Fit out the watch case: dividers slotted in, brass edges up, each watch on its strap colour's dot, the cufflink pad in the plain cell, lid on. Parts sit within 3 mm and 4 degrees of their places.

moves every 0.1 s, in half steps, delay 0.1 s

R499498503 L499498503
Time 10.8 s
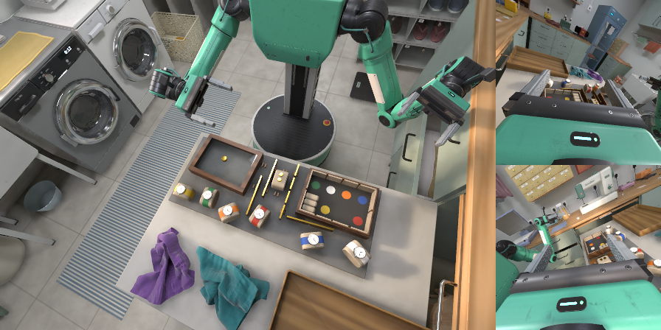C563 R463637365590508457457525414110e407702449 L591638339432507427428474565110e628721413

R499492503 L499492503
R499480503e501482497 L501478502e499482498
R501462502e502464499 L501462504e500464500
R501448504e499452498 L501448504e501452497
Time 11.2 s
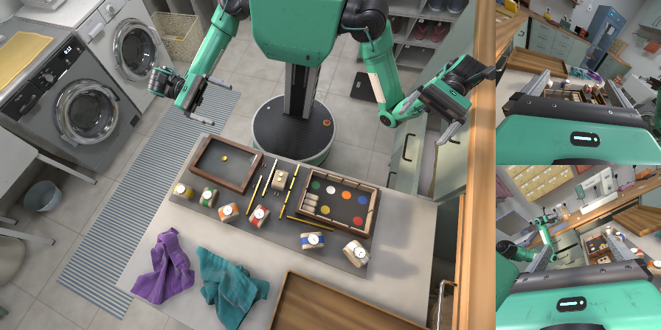C563 R463634365590508457457526414110e406701449 L591636339432507427428473564110e628720412

R499446504e499452496 L499446504e504450494
R499450503e499452496 L499448503e504452494
R499458503e502458499 L499456503e500458500
R499462503e503462501 L499462503e495462504
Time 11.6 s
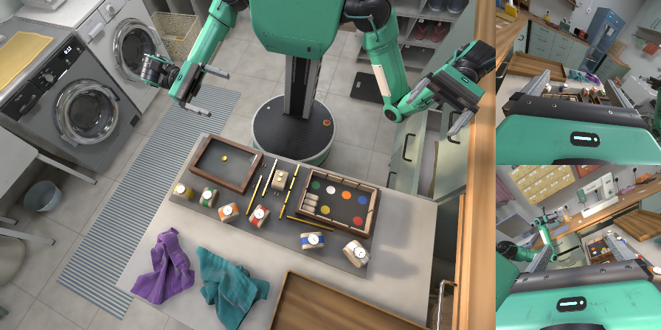C563 R463624365590508457457525414110e406690448 L591625339432507427428474564110e629709411

R499472503e504468505 L499472503e490470509
R501488502
hold
L501498502
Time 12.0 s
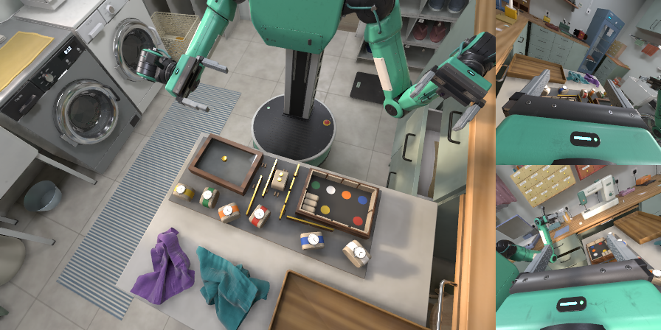C563 R463620365590508457457526414110e407684449 L591621339432507427428474564110e627704413

hold
hold
R504504501501504502460
R509512495499508504460
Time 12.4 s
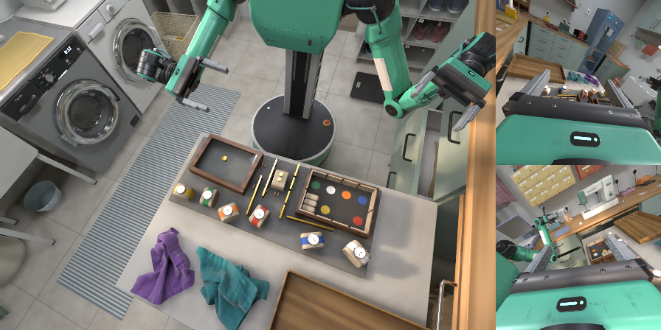C563 R463620365590508457456526414108e407684449 L591621339432507427428474564110e628704413

R517522488501514508460
R524532484504520511460
R532546477505526515460
R539554470506532517474
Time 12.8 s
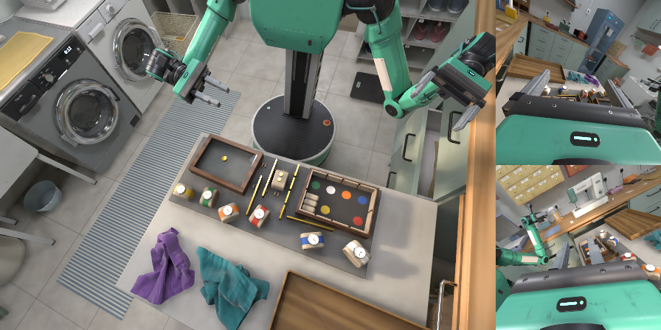C563 R468625362584515447445524420026e406685451 L591621339432507427428474564110e628704413

R540558468508534518500e512510498
R539558470508534518500
R539558470510532518500
R539556472509532516500
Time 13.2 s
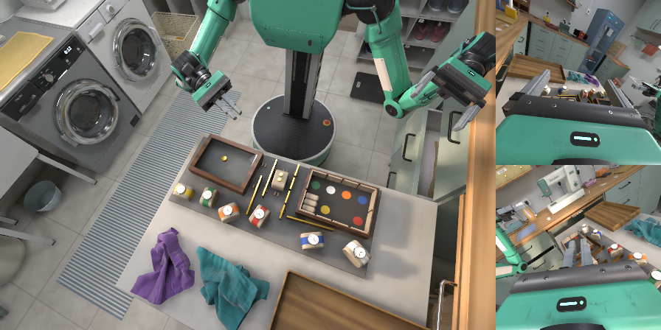C563 R476638355566528430425519437010e408687451 L592621339432507427428474564110e628704413

R539556472511532515500
R537558473514534516500
R536556474513534515500
R536556474513532515500
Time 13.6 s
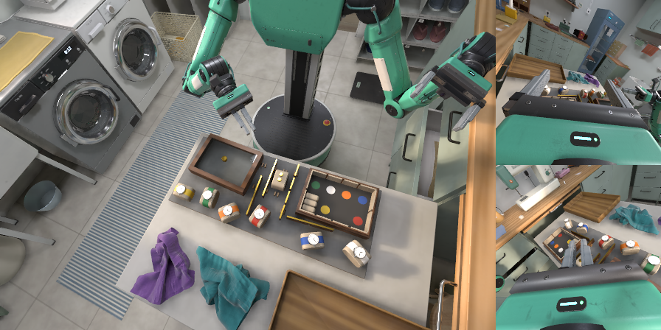C563 R484650348545541420411514457010e415690446 L592621339432507427428474564110e628704413

R536556475515532512500
R536556475516532511500
R537558477518532511500
R539554477518530509500e517462448
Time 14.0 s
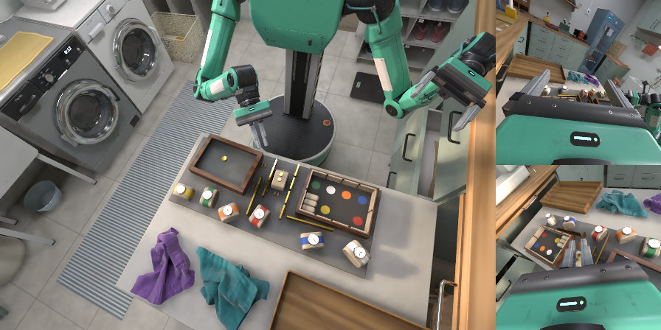C563 R492662343522553418402510480010e428692439 L592621339432507427428474564110e628704413

R539554479517530507500e476420434
R533556479519532506500e479408429
R535558480521532506500e514428434
R540556481520530504500e544452443
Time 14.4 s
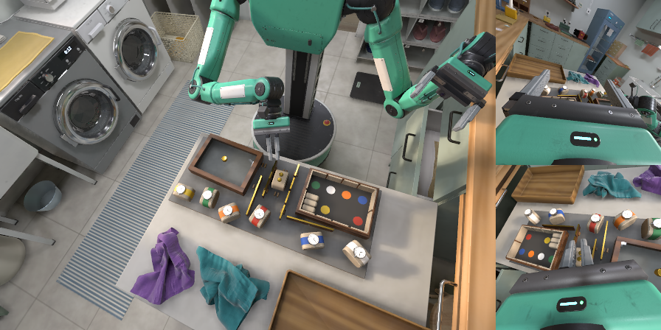C563 R500674338501564423400506504010e428681427 L591621339432507427428474564110e628704413

R542556482520530502500e557466450
R541558482520528502500e558464453
R537560484519526500500e553460457
R531558486516524499500e547458463
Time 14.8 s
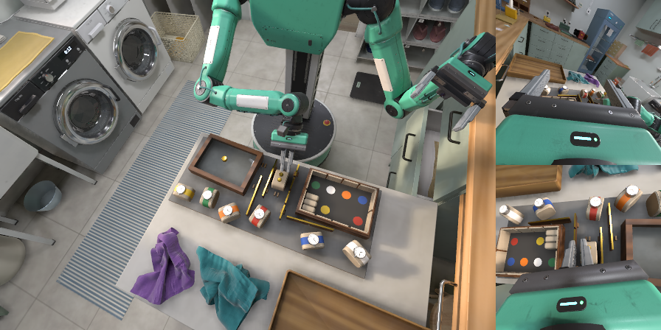C563 R509687333484573434403501525010e439672416 L592621339432507427428473564110e628704413

R524556490512520498500e537468473
R517548494508514499500e527476480
R510534499e515482487
R504518501502502499500e504486492
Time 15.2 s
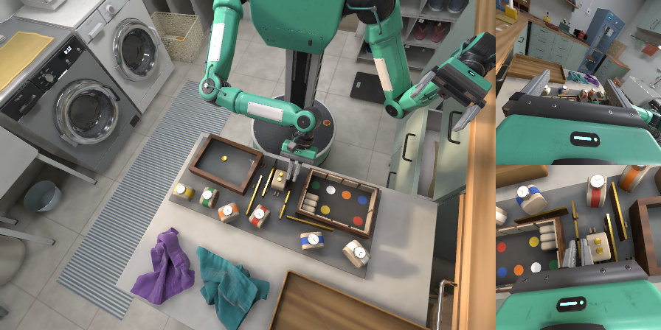C563 R513698331476578443407499538010e447665410 L592621339432507427428473564110e628704413

R501506502
hold
R499498503
hold
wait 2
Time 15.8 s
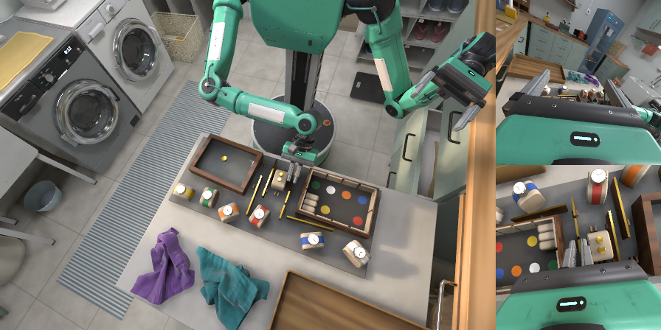C563 R514700331476579443407499538010e447663409 L592621339432507427428474564110e628704413

R499496503
R497496505
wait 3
R501500502
R501504502499500498500
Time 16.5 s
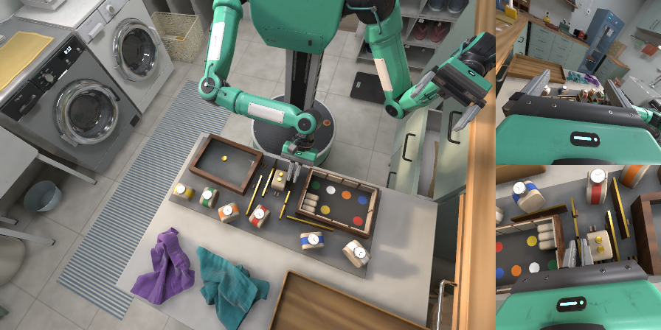C563 R514700331476579443407499538010e446663409 L592621339432507427428474564110e628704413

R501508502e497494499
R499510503e497492497
R498510501500498500500e497492497
R499510503e499496498
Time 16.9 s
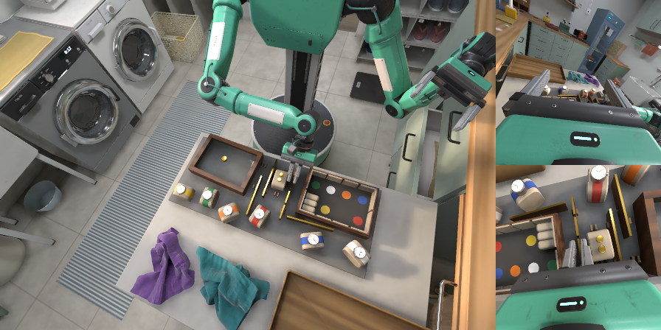C563 R514702331477579443407500538010e446662409 L592621339432507427428474564110e628704413

R499508503e500498500
R499510503e502498499
R499510503e501496497
R499508503e501496497
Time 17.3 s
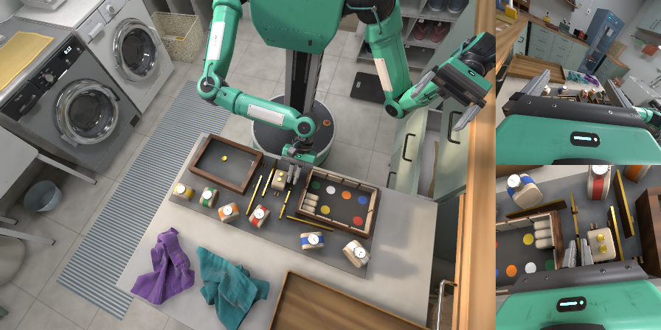C563 R514705331477579443407500537010e446662409 L592621339432507427428474564110e628704413

R499510503e501496497
R499510503e501496497
R499510503e502498499
R501510502e502498499
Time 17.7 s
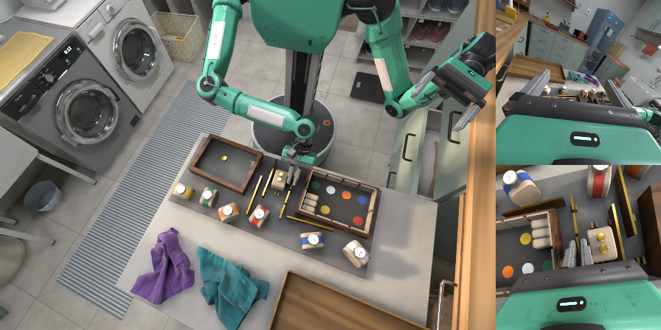C563 R514707331477579443407500537010e445661409 L592621339432507427428474564110e628704413

R501510502e502496499
R499510503e501496497
R499508503e501496497
R499510503e503496497
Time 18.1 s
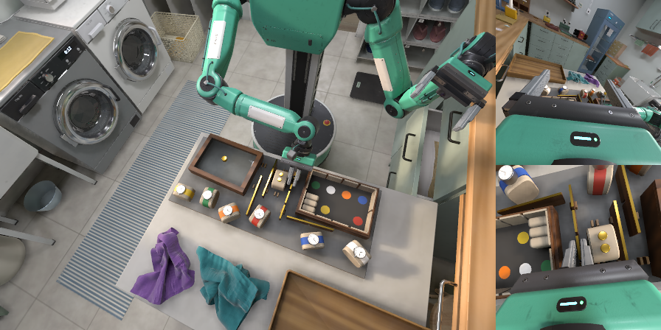C563 R514710331477579443407500537010e445660408 L592621339432507427428474564110e628704413

R499508503e504498499
R499510503e504498499
R499510503e504500499
R500508500e504500499
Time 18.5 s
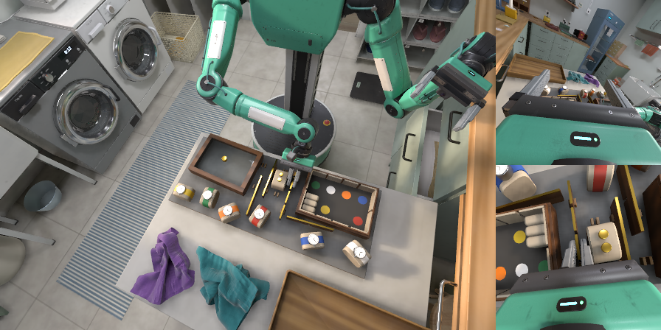C563 R514712331477579443407500537010e445660408 L592621339432507427428474564110e628704413

Re504500499
R499498503
hold
hold
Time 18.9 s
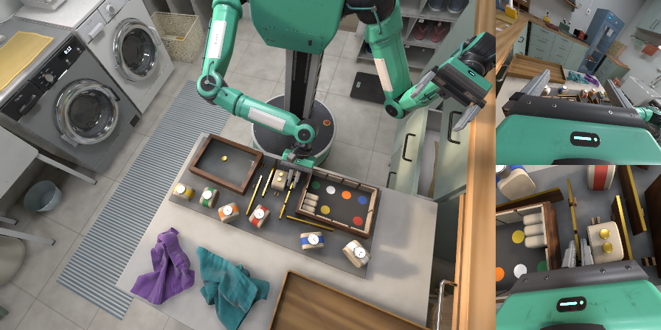C563 R514713331477579443407500537010e446659408 L592621339432507427428473564110e628704413

R501498502500500500490
hold
hold
hold
hold
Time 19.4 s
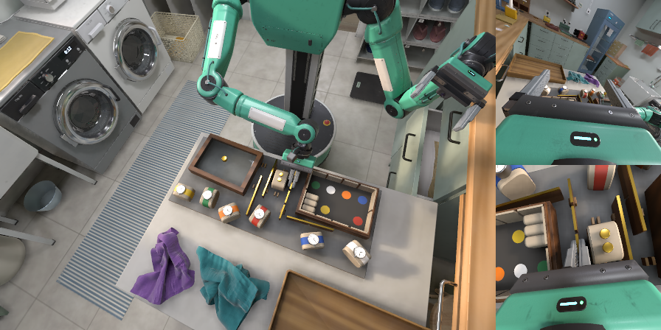C563 R514713331477579443407500537004e446659408 L592621339432507427428474564110e628704413

hold
R499490503
R499478503
R501456502500498500500
R504440501500494500500
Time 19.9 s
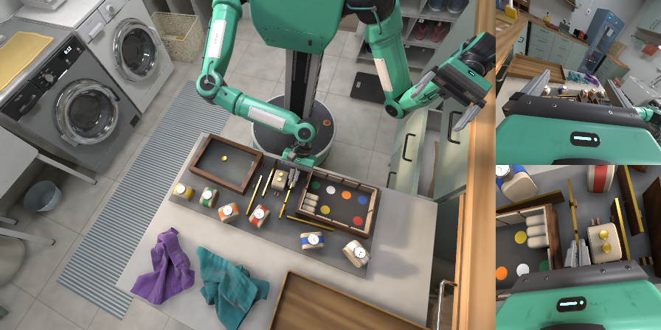C563 R514710331477579443407500537004e445659408 L592621339432507427428474564110e628704413

R513434494499482498500
R522440489499470498500
R525458487498464501500
R530476488498462501500
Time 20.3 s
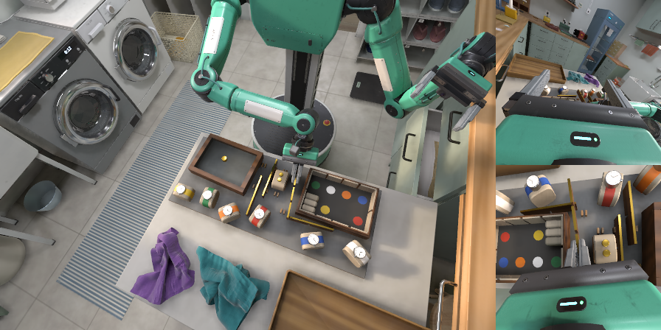C563 R517698329486579440402500522004e443653406 L592621339432507427428474565110e628704413

R530490488500462500500
R527494487499462498500
R528496489499462498500
R528496491498462501500
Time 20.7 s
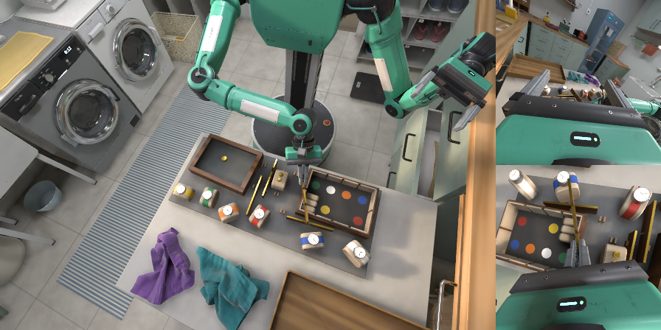C563 R523696326503579439400500495004e441650406 L592621339432507427428473564110e628704413

R528496491498462501500
R528498491499462498500
R528496489499462498500e503486495
R527496491500462500500e504484494
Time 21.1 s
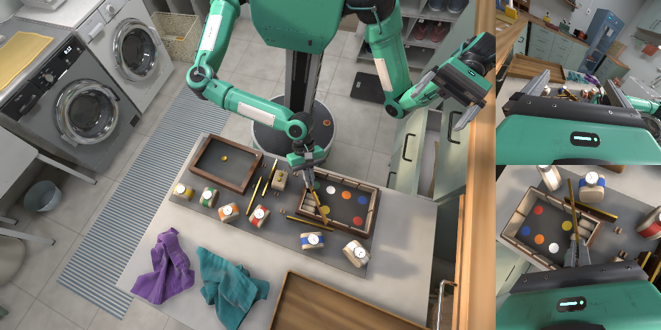C563 R530697323520579442405500468004e440649406 L592621339432507427428474564110e628704413

R527496491500462500500
R527498493500462500500
R527496493499462498500
R527496493499462498500
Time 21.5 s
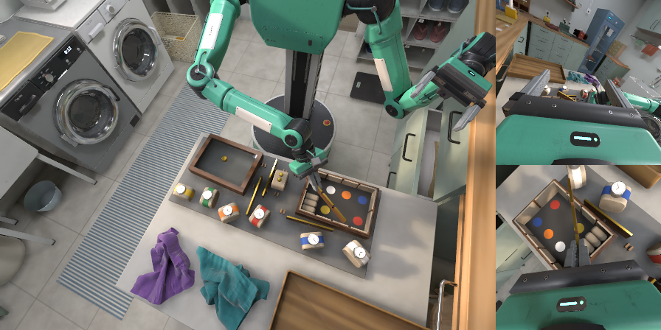C563 R536696321535579450418500443004e441646405 L592621339432507427428474564110e628704413

R527496493498462501500
R527496493498462501500
R526498496500462500500
R524500496500462500500
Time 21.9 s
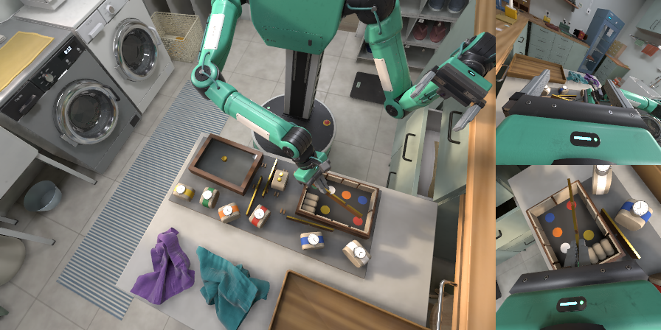C563 R541696319547579461436500423004e446646404 L592621339432507427428474564110e628704413

R522502495498466501500
R520504496498468501500
R516508497500474500500
R512512498500480500500
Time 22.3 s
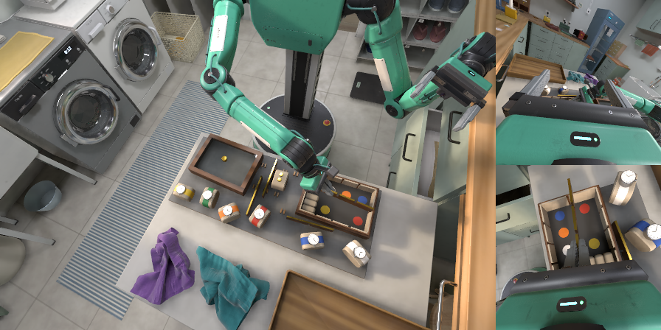C563 R546697318555579474457500410004e453648403 L592621339432507427428474564110e628704413

R506514500
R501512502498496501500
hold
R499500503
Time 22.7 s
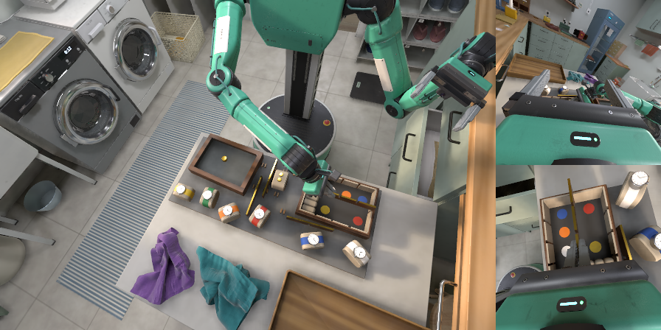C563 R547700317557579478463500407004e458650403 L592621339432507427428474564110e628704413

hold
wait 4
R499500504
R501504504
R503506503500498500500
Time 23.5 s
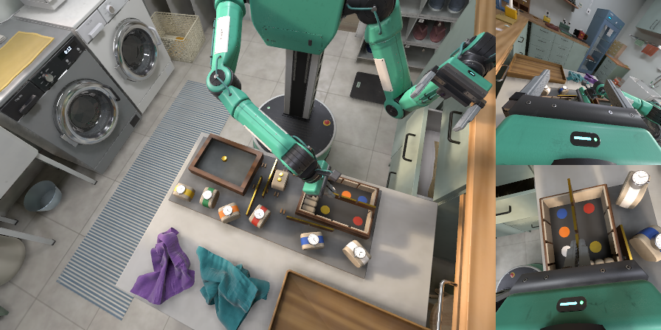C563 R548701317557579477463500407004e458651403 L592621339432507427428474564110e628704413

R501508504
R499510504501500502500
R499510503
R499508503
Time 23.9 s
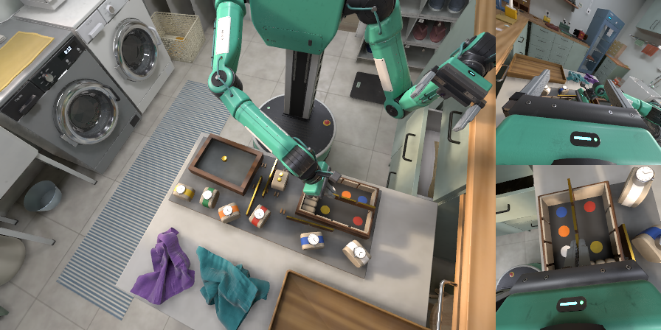C563 R548703317556580478464500407004e459651403 L592621339432507427428474564110e628704413

R499510503
R499510503
R499510503
R499508503
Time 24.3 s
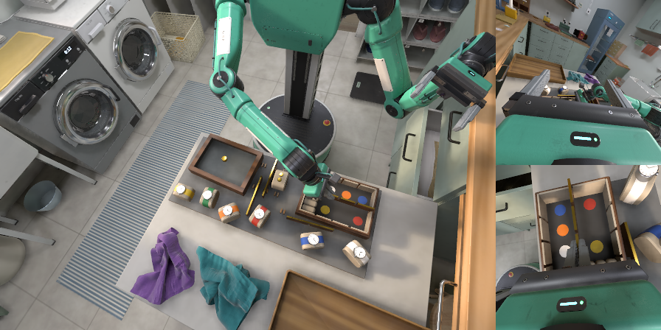C563 R548706317556580478464500407004e460652403 L592621339432507427428474564110e628704413

R499508504
R499508504
R499510503
R499510503
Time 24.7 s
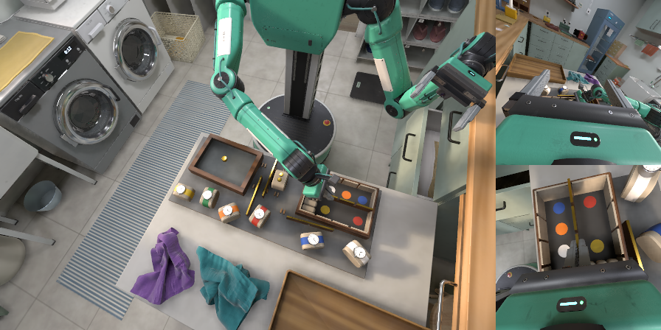C563 R548708317556580478464500407004e460654403 L592621339432507427428474564110e628704413

R499510503
R499508503
R499508503500500500500
R499508503
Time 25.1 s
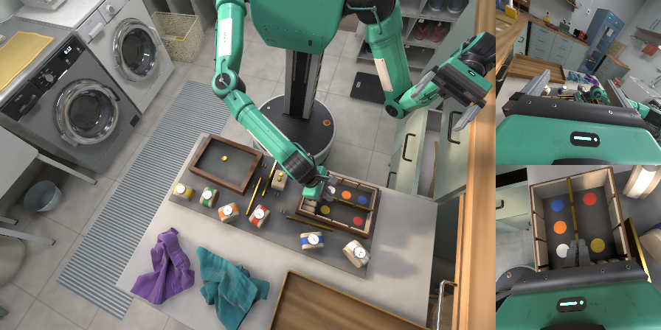C563 R548711317556580478464500407004e461655404 L592621339432507427428474564110e628704413

R499510504
R499512503501500502500
R499498503500500500500
hold
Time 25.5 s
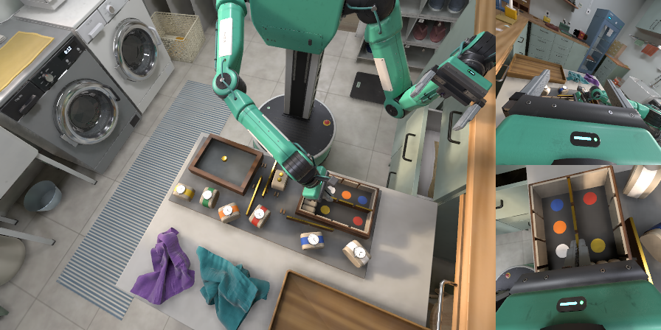C563 R548711317556580478464500407004e462655404 L591621339432507427428474565110e628704413

hold
hold
hold
hold
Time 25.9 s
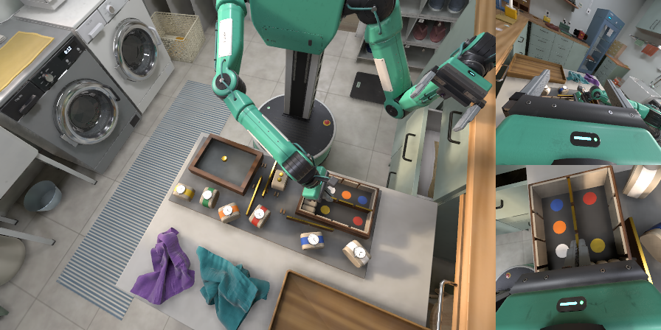C563 R548711317556580478464500407004e461655404 L592621339432507427428474564110e628704413

R499498504501500502514
hold
hold
hold
hold
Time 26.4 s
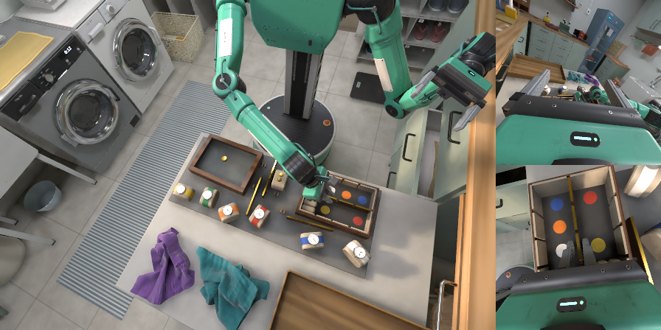C563 R548711317556580478464500407018e462655404 L592621339432507427428474564110e628704413

hold
R499486503 L490504501501500497460
R499470503 L477512501503498495460
R499450503 L460524499504496492460
R497432505 L444534495507494489460
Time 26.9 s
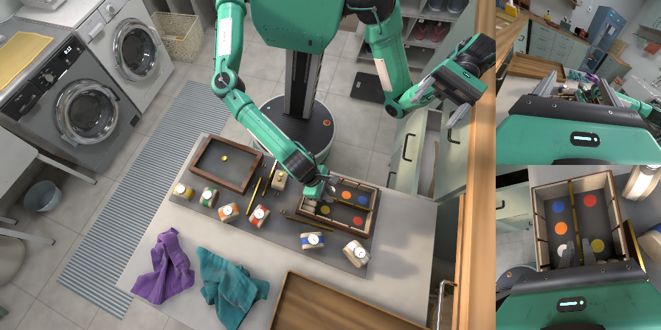C563 R548708317556580478464500407018e461654403 L589623339433509426427474563073e628704413

R492412507 L429546494510494486460
R484400508502502499500 L420556493511494484470
R471396514502504499500 L411560493511494482500
R458402520499508498500 L411560491513492481500e474506485
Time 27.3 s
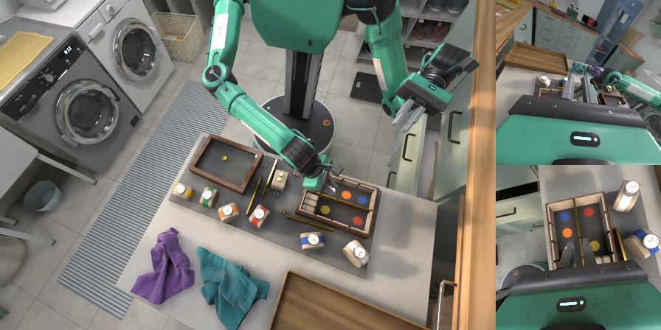C563 R546690318555580478463500407018e455646402 L574634336438521425422478558016e626705414

R437414527499510498500 L411558491513492481500
R422434532500512500500 L411558493513494483500
R409458536500514500500 L411560493513494483500
R404478540500516500500 L411558493513494483500
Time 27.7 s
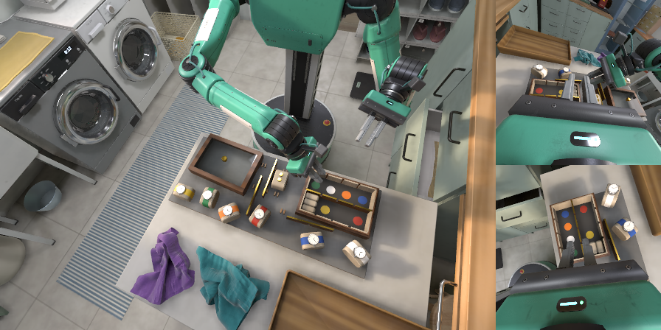C563 R532674323554580473455500411018e439637403 L555646334445535424416483552016e620706411

R398492542502516499500 L411558493513494483500
R396498543502516499500 L411560493516494484500
R396500541500516500500 L411558493516496484500
R397500540500516500500 L411558493516496484500
